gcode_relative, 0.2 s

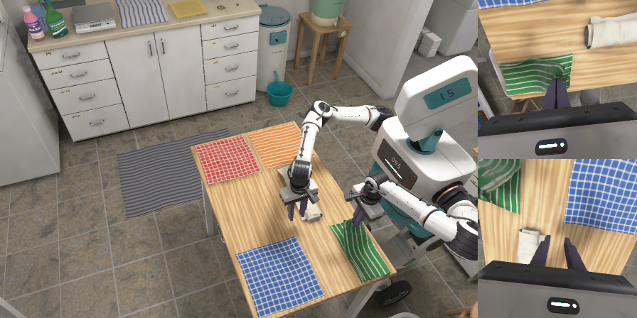R 525 -16 890, -4 5 -100, 100 0 -4, 36. L 330 94 896, 1 -3 -100, 0 -100 3, 2. Base. Camera 1000 630 2077, -23 -62 -75, -94 34 1

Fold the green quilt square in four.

T2 G91 G1 X-0.4 Y14.6 Z6.7 A-2.2 B0.2 C0.0 S0.1
